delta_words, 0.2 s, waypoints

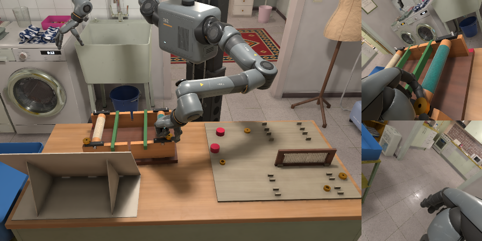R -589 615 1504, 0 100 0, -93 0 -36, 96, tips 17 -13 122, 29 106 123, 6 107 125, -18 107 121. L -41 726 859, 0 100 0, 82 0 -57, 12, tips 19 -26 108, 26 -64 109, 6 -45 64, -14 -43 56. Base. Camera 839, 1 60 80, 100 -1 0

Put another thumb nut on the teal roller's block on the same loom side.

R right 0 L up 1 tipaway 0 open 1t500502500i500499500m500500500r500500500 B500500500
